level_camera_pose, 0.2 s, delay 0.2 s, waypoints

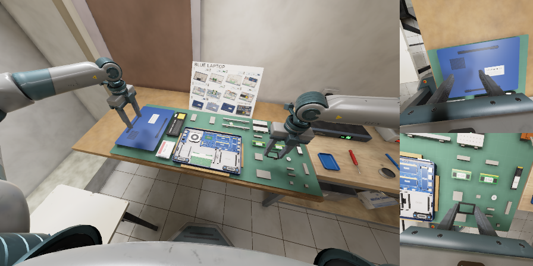R 324 505 313, 0 100 0, 98 0 -22, 51. L -339 480 501, 0 100 0, 22 0 98, 76. Base. Camera 599, 0 76 65, 100 0 0
R581626328500600500598500478051 L415620375500600500522500598076 B500500500

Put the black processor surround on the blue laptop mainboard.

R555626342500600500598500478049 L415620375500600500523500597076 B499499500
